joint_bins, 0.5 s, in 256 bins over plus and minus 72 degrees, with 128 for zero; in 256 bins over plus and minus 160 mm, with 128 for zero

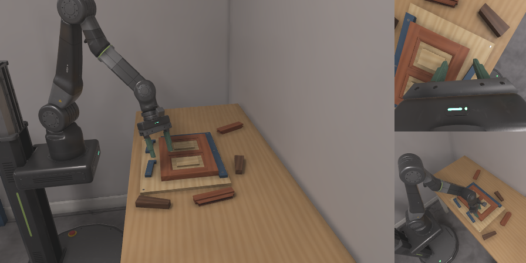R joints 18 29 107 -26 32 63, 460 -249 108, 17 -30 -94, -87 -49 -1, 62. Torso joints 469. Base. Camera 465 -1267 655, 11 90 -43, 99 -14 -3

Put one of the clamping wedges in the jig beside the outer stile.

157 129 119 169 126 28 143 128 128 128 128
